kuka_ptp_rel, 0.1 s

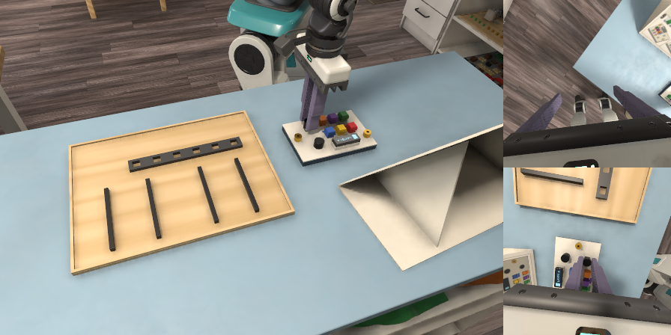R joints 105 0 125 128 99 54 11, 229 -461 45, 0 0 -100, -69 73 0, 20. L joints 99 12 -87 88 99 -95 77, 441 0 234, 0 0 -100, 0 -100 0, 128. Torso joints 390. Base. Camera 342 -1037 552, -25 60 -76, 91 41 3

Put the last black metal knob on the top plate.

R: PTP_REL {A1 -0.29, A2 0.17, A3 0.24, A4 -0.21, A5 0.33, A6 -0.09, A7 -0.14}
R: GRIP(0.0)
